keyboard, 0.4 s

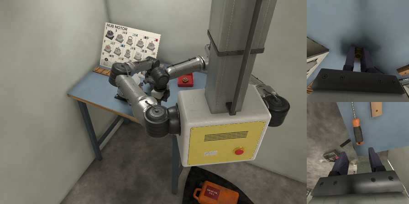R -2 973 1002, 0 100 0, 53 0 85, 52. L -47 1106 1298, 0 100 0, 10 0 -99, 18. Base. Camera 1922, -3 69 72, 100 4 0

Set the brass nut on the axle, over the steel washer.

L> a1 r6 w1 x18
